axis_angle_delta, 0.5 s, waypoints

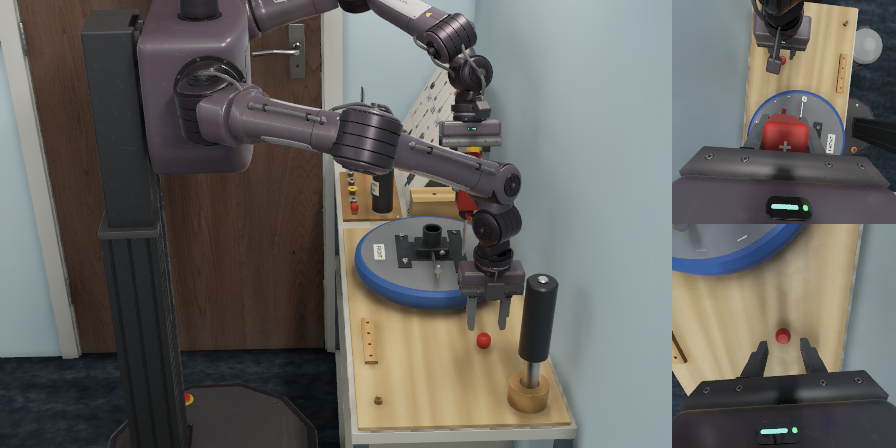R 555 -308 65, 0 0 -100, 100 -5 0, 46. L 548 -127 255, -2 -35 -94, -100 4 0, 42. Base. Camera 179 -1620 1035, 7 87 -50, 100 -8 0

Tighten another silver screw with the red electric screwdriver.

right position: -0.1 0.0 0.1; rotation: 0.99 0.16 0.01 0.1
left position: -0.1 -0.2 -1.6; rotation: 0.95 -0.30 0.13 0.9; gripper: 3.2
base: -0.1 0.0 0.0
